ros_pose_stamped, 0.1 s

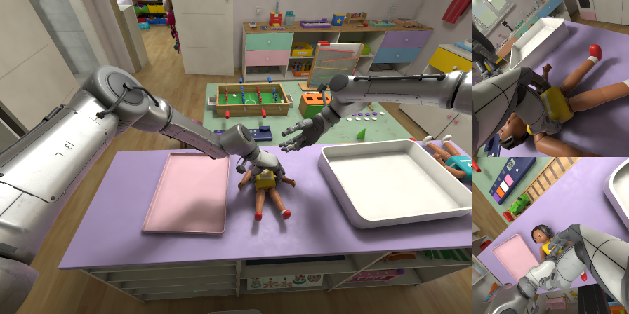R 653 -201 929, -23 95 -23, 22 -18 -96, 69, tips 12 8 134, 25 93 135, 7 93 135, -11 43 71. L 592 -142 781, 3 0 -100, -2 100 0, 66, tips 12 -7 134, 26 -89 135, 7 -89 135, -11 -47 60. Base. Head -3 46. Camera 138 -7 1390, 69 -4 -72, -5 -100 0
right_pose: {position: {x: 0.6535, y: -0.2014, z: 0.9287}, orientation: {x: -0.767, y: -0.160, z: 0.020, w: 0.621}}
right_gripper: {position: 0.0687}
right_thumb: {thumb_x: 0.0117, thumb_y: 0.0083, thumb_z: 0.1339}
right_index: {index_x: 0.0253, index_y: 0.0930, index_z: 0.1352}
right_middle: {middle_x: 0.0067, middle_y: 0.0934, middle_z: 0.1351}
right_ring: {ring_x: -0.0107, ring_y: 0.0434, ring_z: 0.0712}
left_pose: {position: {x: 0.5920, y: -0.1419, z: 0.7812}, orientation: {x: -0.008, y: 1.000, z: 0.001, w: 0.013}}
left_gripper: {position: 0.0658}
left_thumb: {thumb_x: 0.0115, thumb_y: -0.0073, thumb_z: 0.1338}
left_index: {index_x: 0.0257, index_y: -0.0891, index_z: 0.1352}
left_middle: {middle_x: 0.0073, middle_y: -0.0895, middle_z: 0.1349}
left_ring: {ring_x: -0.0107, ring_y: -0.0468, ring_z: 0.0603}
base: {forward: 0.0000, left: 0.0000, turn_left: 0.000}
head: {pan: -0.052, tilt: 0.800}

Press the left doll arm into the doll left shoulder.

right_pose: {position: {x: 0.6557, y: -0.2108, z: 0.9493}, orientation: {x: -0.767, y: -0.161, z: 0.021, w: 0.621}}
right_thumb: {thumb_x: 0.0118, thumb_y: 0.0087, thumb_z: 0.1339}
right_index: {index_x: 0.0252, index_y: 0.0932, index_z: 0.1352}
right_ring: {ring_x: -0.0107, ring_y: 0.0433, ring_z: 0.0713}
left_pose: {position: {x: 0.5923, y: -0.1417, z: 0.7733}, orientation: {x: -0.008, y: 1.000, z: 0.000, w: 0.015}}
left_gripper: {position: 0.0507}
left_thumb: {thumb_x: 0.0165, thumb_y: -0.0453, thumb_z: 0.1278}
left_index: {index_x: 0.0240, index_y: -0.0688, index_z: 0.1323}
left_middle: {middle_x: 0.0063, middle_y: -0.0711, middle_z: 0.1302}
left_ring: {ring_x: -0.0107, ring_y: -0.0469, ring_z: 0.0603}
base: {forward: 0.0002, left: 0.0000, turn_left: 0.000}
